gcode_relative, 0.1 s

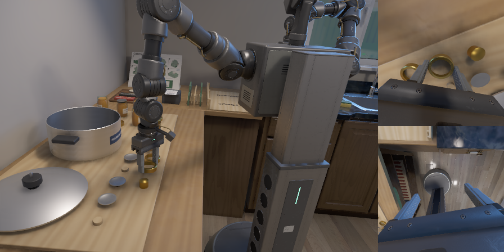R 352 -159 336, 0 0 -100, 0 -100 0, 110. L -119 585 40, 0 -1 -100, -68 73 -1, 58. Base. Camera -896 619 508, 91 -20 -37, -19 -98 7

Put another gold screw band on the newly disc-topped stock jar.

T2 G91 G1 X3.2 Y3.9 Z19.6 A0.0 B0.0 C0.0 S46.1
